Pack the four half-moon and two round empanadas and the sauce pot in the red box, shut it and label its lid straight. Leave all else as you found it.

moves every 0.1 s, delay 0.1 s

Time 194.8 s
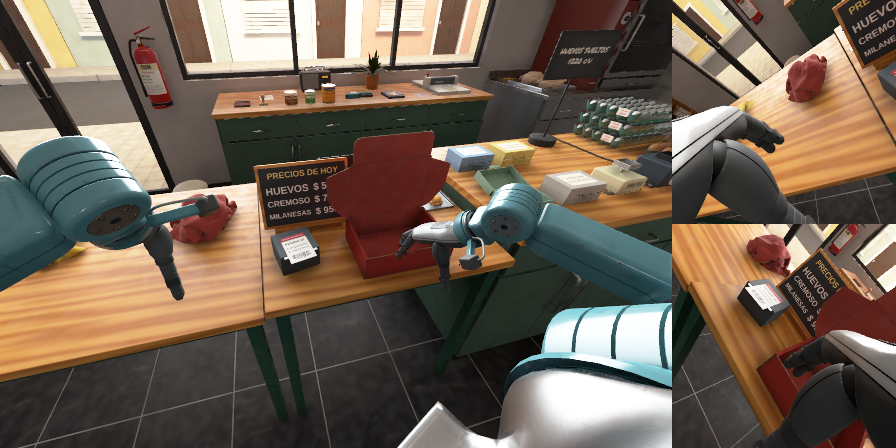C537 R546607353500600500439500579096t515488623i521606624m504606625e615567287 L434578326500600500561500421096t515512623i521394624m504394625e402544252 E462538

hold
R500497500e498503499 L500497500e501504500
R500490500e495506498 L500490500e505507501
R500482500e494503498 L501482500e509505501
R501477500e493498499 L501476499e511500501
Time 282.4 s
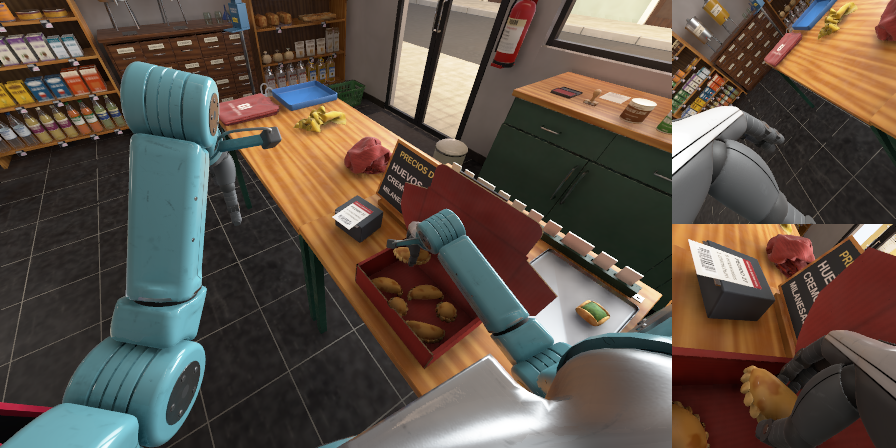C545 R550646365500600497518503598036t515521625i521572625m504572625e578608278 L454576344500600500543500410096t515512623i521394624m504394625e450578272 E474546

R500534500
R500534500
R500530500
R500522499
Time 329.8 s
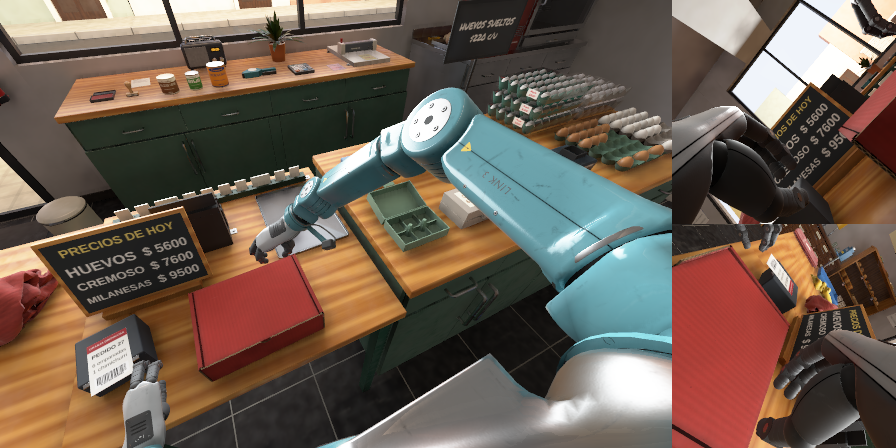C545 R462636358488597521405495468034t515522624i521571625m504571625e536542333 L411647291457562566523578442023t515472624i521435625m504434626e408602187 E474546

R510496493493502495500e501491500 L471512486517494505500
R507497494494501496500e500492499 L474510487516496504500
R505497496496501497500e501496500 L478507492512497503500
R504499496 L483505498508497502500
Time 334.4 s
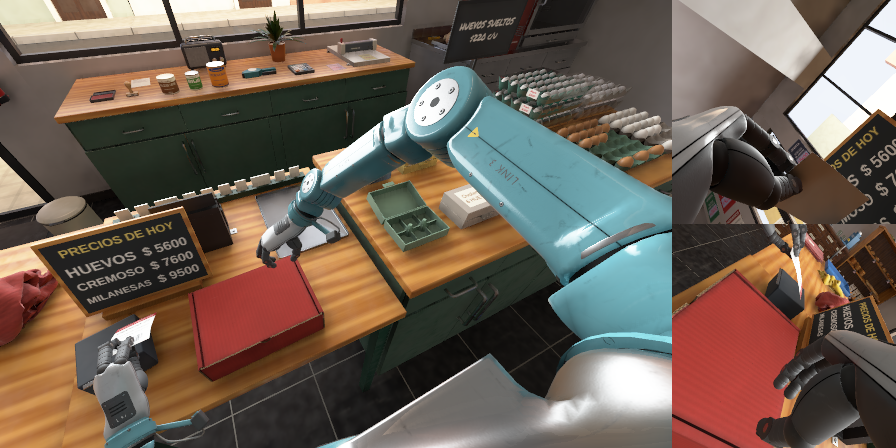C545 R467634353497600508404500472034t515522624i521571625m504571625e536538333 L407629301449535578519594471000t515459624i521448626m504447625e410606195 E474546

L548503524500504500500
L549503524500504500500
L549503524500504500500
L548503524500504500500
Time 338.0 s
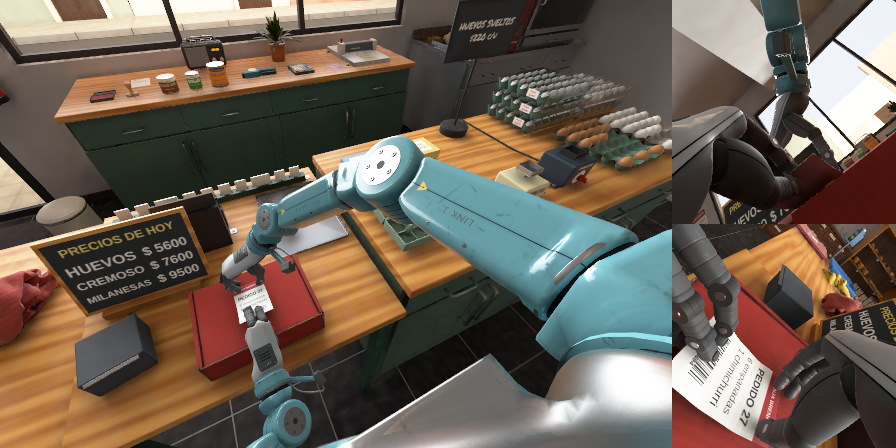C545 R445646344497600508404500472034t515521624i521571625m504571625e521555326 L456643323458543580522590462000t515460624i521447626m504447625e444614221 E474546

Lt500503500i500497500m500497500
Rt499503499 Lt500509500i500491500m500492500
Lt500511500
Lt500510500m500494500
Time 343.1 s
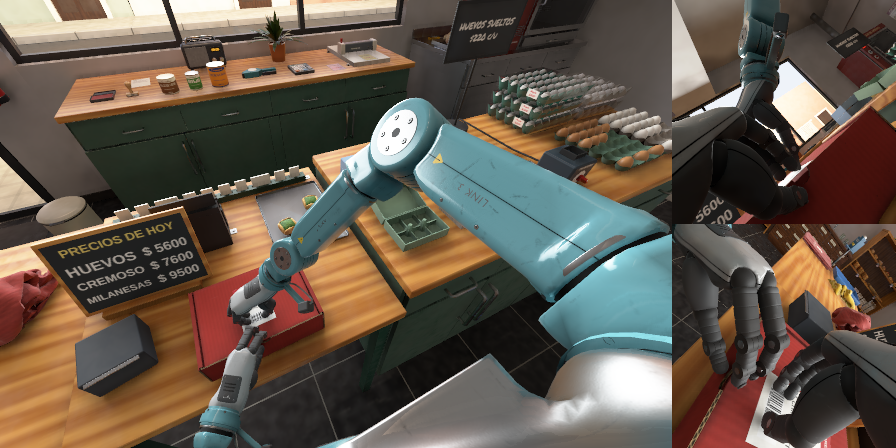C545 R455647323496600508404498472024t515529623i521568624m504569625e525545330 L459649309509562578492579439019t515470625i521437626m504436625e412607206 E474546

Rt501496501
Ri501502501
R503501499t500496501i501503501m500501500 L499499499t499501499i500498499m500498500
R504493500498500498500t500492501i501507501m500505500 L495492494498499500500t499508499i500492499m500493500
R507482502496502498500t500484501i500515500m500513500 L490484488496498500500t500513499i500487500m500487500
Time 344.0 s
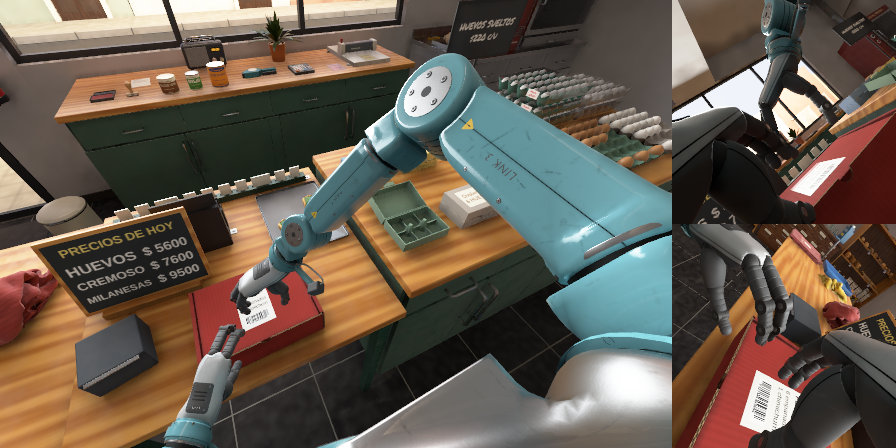C545 R463634326498600500402498481066t515506624i521588626m504588625e532534332 L449639301505569573496573431053t515487624i521419625m504419625e405602196 E474546

R534480515500512502500 L466480487495494500500
R530483513500511502500e538487502 L471483488495495500500
R529484512500510502500e542494501 L472484489495495500500
R533482514499511502500e548493498 L469482489495494500500
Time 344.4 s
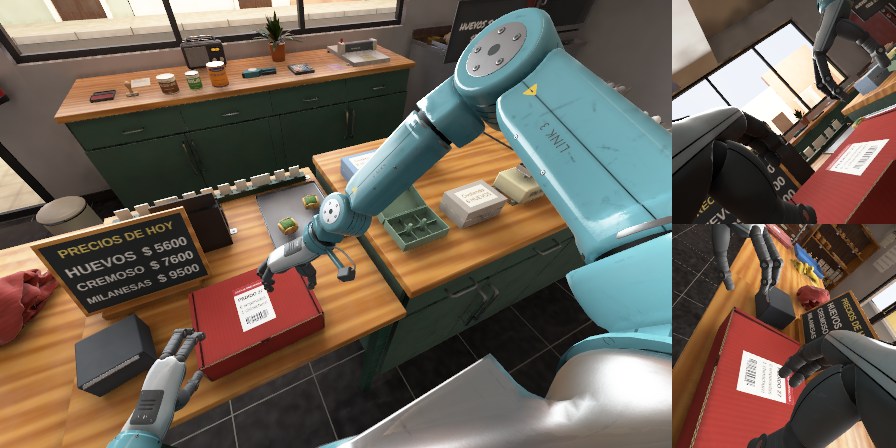C545 R477626331495600501400495499069t515504624i521589626m504589625e548525334 L435631295499574567502567426055t515488624i521418625m504418625e395593189 E474546

R534481515500511502500e548495495 L468480489495494501500
R526486511500509502500 L475485490496495501500
R516490507500506501500 L483490494498497500500
R508496503500503500500 L492496497
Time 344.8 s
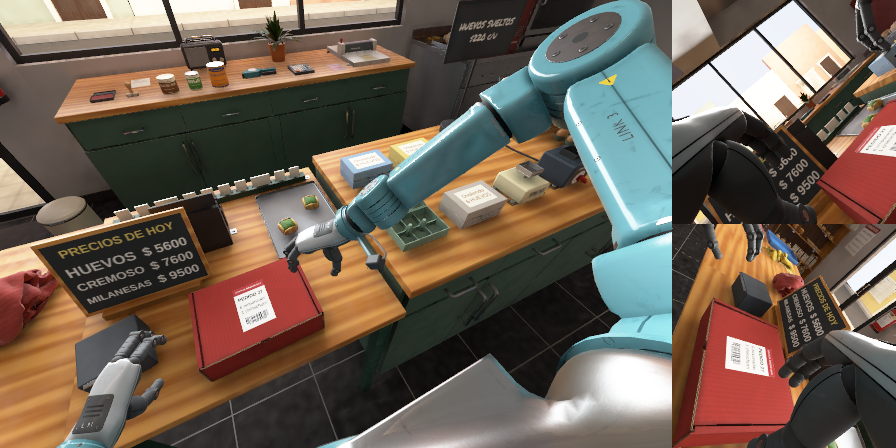C545 R489619337491600501401491514069t515504624i521589626m504589625e568523332 L422624291494578562508562422055t515488624i521418625m504418625e386582186 E474546

L497499499
hold
hold
hold
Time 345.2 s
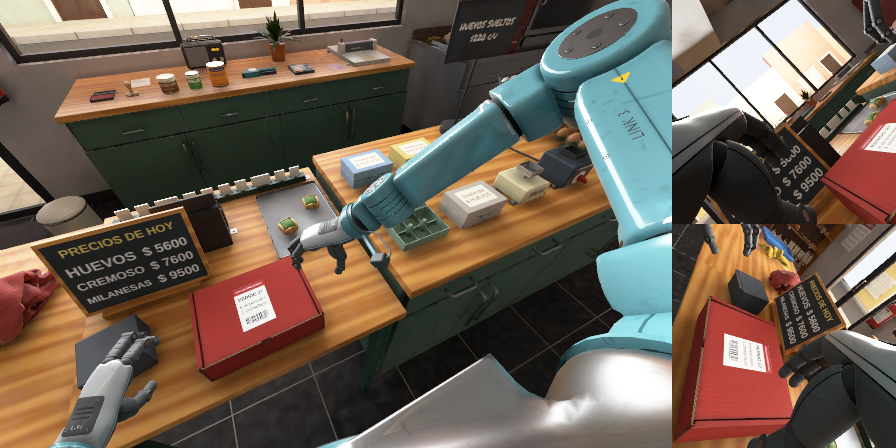C545 R490618337491600502402491515069t515504624i521589626m504589625e570523331 L421623290494579561508562422055t515488624i521418625m504418625e385580185 E474546

hold
hold
hold
hold
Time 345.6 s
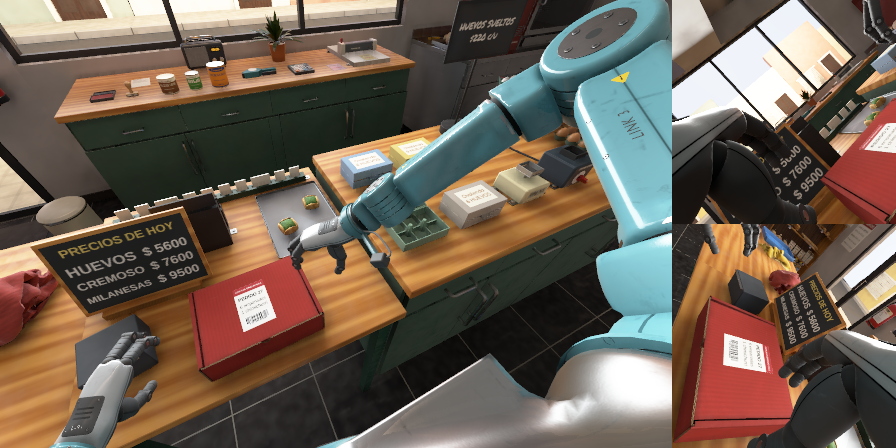C545 R490618337492600502402491515069t515504624i521589626m504589625e570522331 L421623290494579561508562422055t515488624i521418625m504418625e385580185 E474546

hold
hold
hold
hold
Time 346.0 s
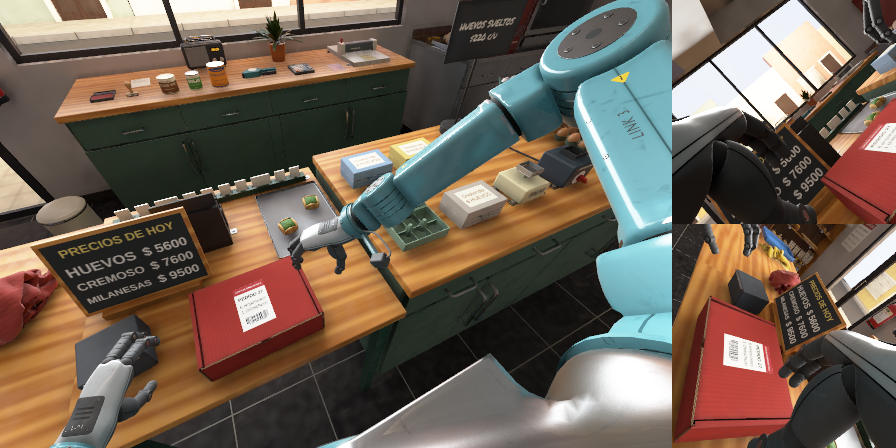C545 R490618337492600502402491515069t515504624i521589626m504589625e570522331 L421623290494579561508562422055t515488624i521418625m504418625e385580185 E474546

done
